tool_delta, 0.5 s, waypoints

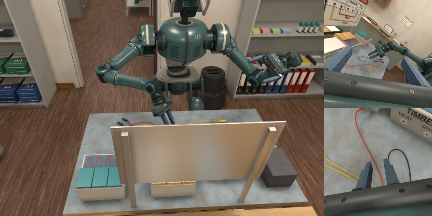R 51 807 843, 42 83 -36, -64 -1 -77, 26. L 441 547 924, -92 9 -37, -38 -37 85, 110. Base. Camera 913, 1 64 77, 100 -1 0

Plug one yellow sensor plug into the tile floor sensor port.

R566321543532501452500 L500500500 B500500500
